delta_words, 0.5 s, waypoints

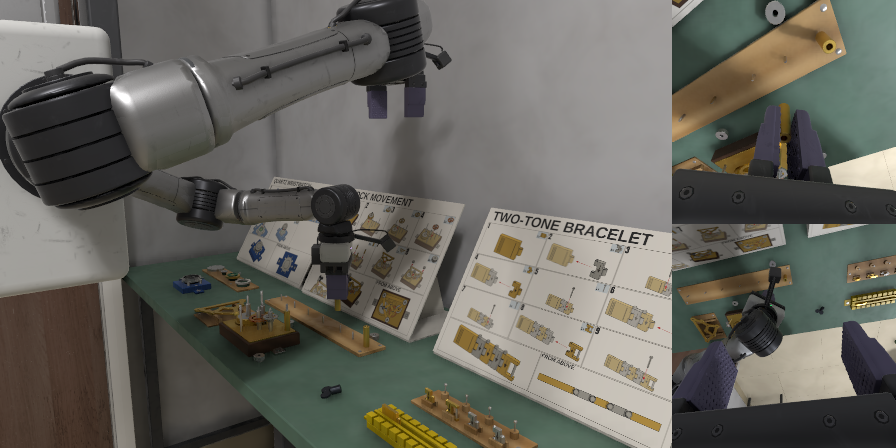R 109 -27 1020, 0 100 0, 54 0 -84, 94. L -2 317 1029, 0 100 0, -12 0 -99, 11. Base. Camera 424, 0 17 98, 100 2 0

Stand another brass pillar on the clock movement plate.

R left 1 L left 165 up 33 away 1 tipaway 0 close 11
